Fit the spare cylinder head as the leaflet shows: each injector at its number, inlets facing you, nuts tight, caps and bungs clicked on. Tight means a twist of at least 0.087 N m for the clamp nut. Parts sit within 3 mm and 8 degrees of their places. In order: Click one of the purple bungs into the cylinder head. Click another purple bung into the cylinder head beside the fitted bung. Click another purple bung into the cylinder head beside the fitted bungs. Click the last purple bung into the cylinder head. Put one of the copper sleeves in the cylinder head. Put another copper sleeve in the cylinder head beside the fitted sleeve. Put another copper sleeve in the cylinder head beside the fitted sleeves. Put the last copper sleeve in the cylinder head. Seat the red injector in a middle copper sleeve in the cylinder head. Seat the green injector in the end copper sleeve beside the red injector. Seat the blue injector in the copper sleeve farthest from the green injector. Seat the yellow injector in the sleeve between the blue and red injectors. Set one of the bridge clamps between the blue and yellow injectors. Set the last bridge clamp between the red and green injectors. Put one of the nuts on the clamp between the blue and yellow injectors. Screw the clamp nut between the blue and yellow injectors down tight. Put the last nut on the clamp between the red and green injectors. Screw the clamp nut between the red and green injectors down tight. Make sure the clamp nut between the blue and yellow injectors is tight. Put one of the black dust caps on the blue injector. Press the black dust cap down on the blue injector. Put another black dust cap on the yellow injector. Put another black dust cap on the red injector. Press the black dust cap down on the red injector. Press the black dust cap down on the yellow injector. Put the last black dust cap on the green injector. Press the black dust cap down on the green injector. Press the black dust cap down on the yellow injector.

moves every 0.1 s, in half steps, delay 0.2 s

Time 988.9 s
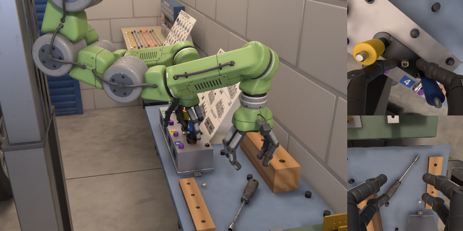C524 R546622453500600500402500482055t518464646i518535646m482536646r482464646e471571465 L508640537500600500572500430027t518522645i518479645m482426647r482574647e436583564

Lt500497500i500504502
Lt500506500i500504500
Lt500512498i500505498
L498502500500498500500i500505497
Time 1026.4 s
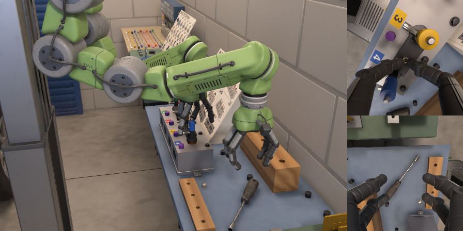C524 R546622453500600500402500482055t518464646i518535646m482536646r482464646e471572465 L515636538500600500568500574003t518510647i518491646m482426647r482574647e446599561

L498500500
hold
L498502500500500500500
L498514502500490500500
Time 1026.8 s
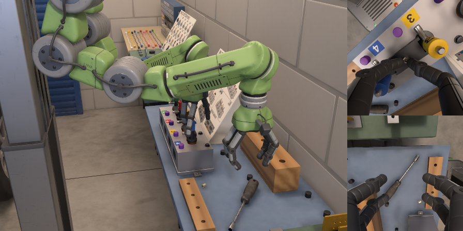C524 R546622453500600500402500482055t518464646i518535646m482536646r482464646e471572465 L516636539500600500550500587003t518510647i518491646m482426647r482574647e446599561

L498524502
L495518497500530498500
L488512492500576500500t500497499i500501500
L483504489500600500500t500495498i500504500
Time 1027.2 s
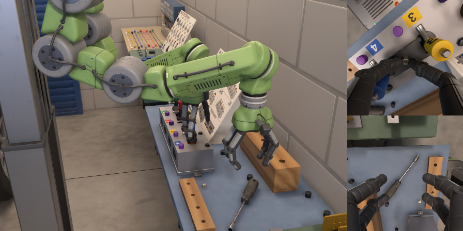C524 R546622453500600500402500482055t518464646i518535646m482536646r482464646e471572465 L516639539500600500548500588008t518512648i518489647m482426647r482574647e446599561

L482504492500604500500t500494497i500506499
L481504496500606500500t500492497i500508499
L481504498500606500500t500491497i500509498
L480504502498606500500i500509498
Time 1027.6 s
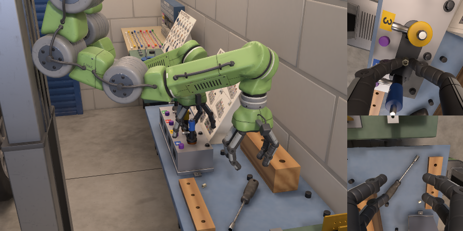C524 R546622453500600500402500482055t518464646i518535646m482536646r482464646e471572465 L514639537500600500593500536006t519511647i518489647m482426647r482574647e444599561

L481504506498606500500t499490497i500510497
L482504510500606500500t498489496i500511496
L485502514500598500500i500512495
L492490512500560500500t499491495i500513494
